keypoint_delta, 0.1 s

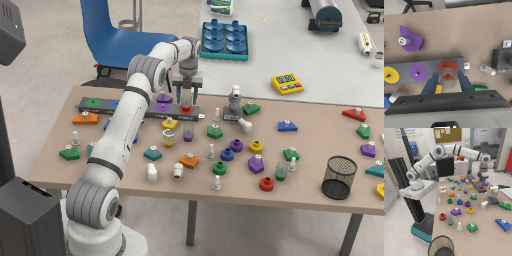R 35 1038 1636, 0 100 1, 100 0 -6, 49. Base. Camera 1109, 3 58 81, 100 -5 0

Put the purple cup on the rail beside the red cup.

R500494500500501501500501500 B500500500
